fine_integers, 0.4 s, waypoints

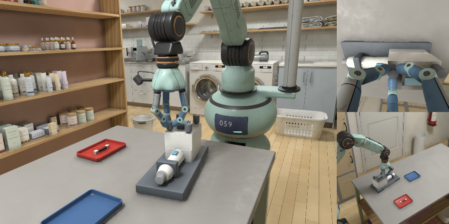R 519 -47 935, 1 0 -100, -94 35 -1, 14, tips 0 -14 146, 13 7 145, -14 7 145. Base. Camera 1119 284 1145, -84 -47 -26, -48 88 -3
51926,-4704,93529,-17852,25806,-61,1396,0,-1427,14557,1273,733,14536,-1415,743,14547,0,0,0

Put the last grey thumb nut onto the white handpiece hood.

51854,-4642,93322,-12078,28952,-98,0,0,-336,14015,-86,17,13835,-88,-73,13827,-4,-12,1
